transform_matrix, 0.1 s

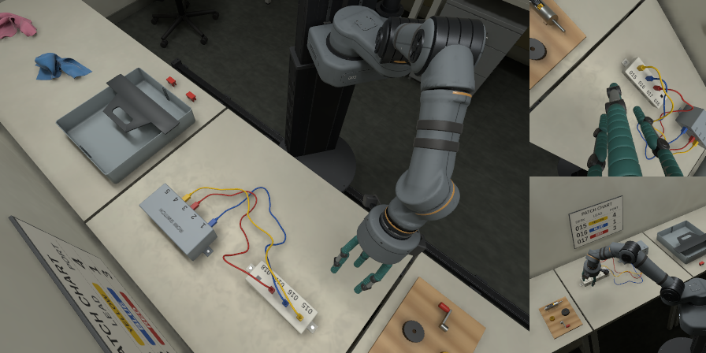R 678 -200 164, 19 -28 -94, 54 -77 34, 60. Base. Camera 778 -408 899, -47 8 -88, 21 98 -2
matrix: 0.821 0.537 0.193 0.678 0.570 -0.771 -0.282 -0.200 -0.003 0.342 -0.940 0.164; gripper: 0.060
base: 0.000 0.000 0.000

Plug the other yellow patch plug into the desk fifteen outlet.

done
